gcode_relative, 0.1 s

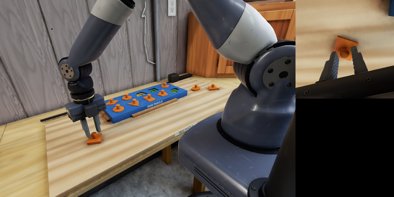R 401 337 58, 0 0 -100, 19 -98 0, 28. Base. Camera -75 392 372, 78 -47 -42, -54 -84 -6

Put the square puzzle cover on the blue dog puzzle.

G91 G1 X-0.1 Y0.3 Z-5.5
